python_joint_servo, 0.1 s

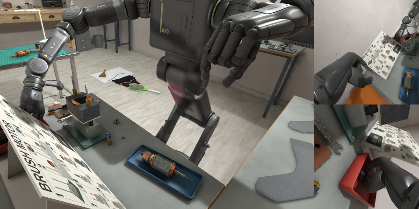R joints 72 40 -102 69 -47 19 69, 609 -194 851, 62 -1 -78, 1 100 0, 29, tips 14 24 125, 24 68 126, 7 67 125, -10 43 56, -22 42 51. L joints 121 97 -99 118 109 -56 -14, 388 359 1178, 25 -18 -95, -78 55 -31, 18, tips 15 -24 125, 15 -70 125, 7 -44 75, -10 -40 66, -21 -39 60. Torso joints 358. Base. Camera 694 490 1303, -64 -56 -52, -69 72 6
right.servo_j([1.261, 0.705, -1.786, 1.205, -0.813, 0.334, 1.200])
right.gripper.move(0.029)
right.move_thumb(0.014, 0.024, 0.125)
right.move_index(0.024, 0.068, 0.126)
right.move_middle(0.007, 0.067, 0.125)
right.move_ring(-0.010, 0.043, 0.056)
right.move_little(-0.022, 0.042, 0.051)
left.servo_j([2.107, 1.693, -1.733, 2.057, 1.906, -0.983, -0.251])
left.gripper.move(0.018)
left.move_thumb(0.015, -0.024, 0.125)
left.move_index(0.015, -0.070, 0.125)
left.move_middle(0.007, -0.044, 0.075)
left.move_ring(-0.010, -0.040, 0.066)
left.move_little(-0.021, -0.039, 0.060)
torso.move(0.358)
base.move(0.000, 0.000, 0.000)

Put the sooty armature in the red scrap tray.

right.servo_j([1.260, 0.704, -1.786, 1.204, -0.812, 0.336, 1.199])
right.gripper.move(0.032)
right.move_thumb(0.014, 0.023, 0.125)
right.move_index(0.023, 0.071, 0.126)
right.move_middle(0.007, 0.070, 0.125)
right.move_ring(-0.011, 0.043, 0.055)
right.move_little(-0.021, 0.042, 0.051)
left.move_thumb(0.015, -0.023, 0.125)
left.move_index(0.015, -0.069, 0.125)
left.move_middle(0.007, -0.043, 0.074)
left.move_little(-0.020, -0.039, 0.059)
